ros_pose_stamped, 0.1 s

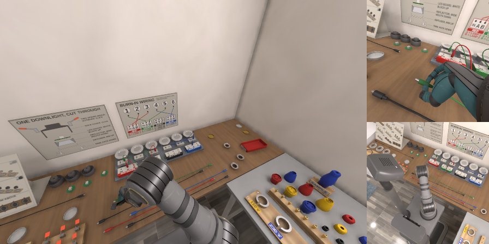R 432 308 41, 0 54 -84, 100 -1 0, 1, tips 15 29 90, 16 47 91, 5 37 54. Base. Camera 19 123 756, 75 -34 -57, -42 -91 0
pose: {position: {x: 0.4321, y: 0.3080, z: 0.0409}, orientation: {x: -0.680, y: -0.676, z: -0.200, w: 0.201}}
gripper: {position: 0.0008}
thumb: {thumb_x: 0.0151, thumb_y: 0.0286, thumb_z: 0.0900}
index: {index_x: 0.0157, index_y: 0.0471, index_z: 0.0914}
middle: {middle_x: 0.0054, middle_y: 0.0369, middle_z: 0.0536}
base: {forward: 0.0000, left: 0.0000, turn_left: 0.000}

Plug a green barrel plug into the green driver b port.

pose: {position: {x: 0.4315, y: 0.3080, z: 0.0422}, orientation: {x: -0.681, y: -0.676, z: -0.199, w: 0.201}}
gripper: {position: 0.0000}
thumb: {thumb_x: 0.0160, thumb_y: 0.0353, thumb_z: 0.0867}
index: {index_x: 0.0170, index_y: 0.0402, index_z: 0.0880}
middle: {middle_x: 0.0053, middle_y: 0.0369, middle_z: 0.0530}
